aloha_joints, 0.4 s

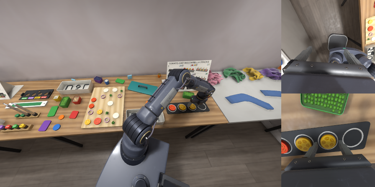R joints 119 52 -24 59 38 60 -80, -299 -636 802, 0 0 -100, -93 -38 0, 71. L joints 68 -13 66 81 -8 103 -5, 333 270 1249, 0 0 -100, 0 -100 0, 110. Torso joints 516. Base. Head -70 52. Camera -5 -73 1523, 21 -58 -79, -94 -34 0
[1.191, -0.233, 1.150, 1.418, -0.141, 1.801, -0.083, 1.00, 2.075, 0.914, -0.423, 1.035, 0.657, 1.052, -1.398, 0.65, 0.516, 0.000, 0.000, 0.000, -1.224, 0.907]

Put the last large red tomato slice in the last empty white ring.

[1.191, -0.233, 1.150, 1.417, -0.141, 1.802, -0.083, 1.00, 2.081, 0.837, -0.438, 1.039, 0.630, 1.124, -1.386, 0.65, 0.516, 0.000, 0.000, 0.000, -1.222, 0.906]
